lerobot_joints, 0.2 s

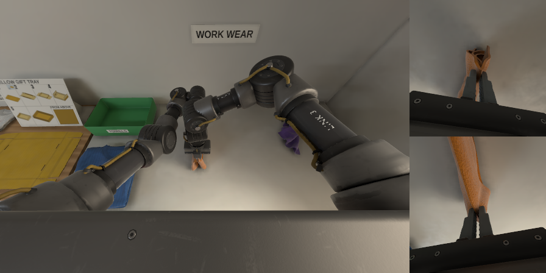R joints 89 -9 -117 94 -63 -3 13, 416 31 134, 0 0 -100, 0 -100 0, 7. L joints 52 -16 1 39 -78 -101 -90, 606 32 135, 0 0 -100, 0 -100 0, 8. Torso joints 843. Base. Head 0 56. Camera 121 0 746, 56 0 -83, 0 -100 0
{"right_j1.pos": 88.8, "right_j2.pos": -8.6, "right_j3.pos": -117.1, "right_j4.pos": 94.5, "right_j5.pos": -63.2, "right_j6.pos": -3.5, "right_j7.pos": 12.9, "right_grip.pos": 6, "left_j1.pos": 52.5, "left_j2.pos": -15.6, "left_j3.pos": 1.4, "left_j4.pos": 38.8, "left_j5.pos": -78.3, "left_j6.pos": -100.9, "left_j7.pos": -90.2, "left_grip.pos": 7, "t1.pos": 842.6, "forward.pos": 0.0, "left.pos": 0.0, "turn_left.pos": 0.0, "pan.pos": -0.1, "tilt.pos": 56.0}

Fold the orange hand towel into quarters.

{"right_j1.pos": 88.1, "right_j2.pos": -10.1, "right_j3.pos": -117.7, "right_j4.pos": 92.5, "right_j5.pos": -62.7, "right_j6.pos": -3.3, "right_j7.pos": 10.6, "right_grip.pos": 5, "left_j1.pos": 50.3, "left_j2.pos": -15.2, "left_j3.pos": 4.2, "left_j4.pos": 42.1, "left_j5.pos": -77.8, "left_j6.pos": -103.4, "left_j7.pos": -91.3, "left_grip.pos": 4, "t1.pos": 842.6, "forward.pos": -0.1, "left.pos": 0.0, "turn_left.pos": 0.0, "pan.pos": 0.0, "tilt.pos": 55.9}
